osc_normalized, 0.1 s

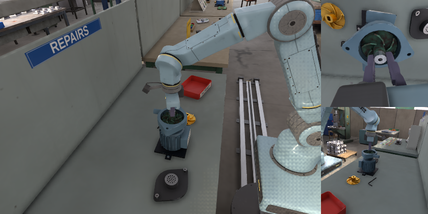R 544 57 185, 0 0 -100, -33 94 0, 23. Camera 388 629 648, 26 -75 -61, -96 -29 -6

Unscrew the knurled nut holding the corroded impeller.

[0.009, 0.008, 0.000, 0.000, -0.005, 0.297, 0.73]
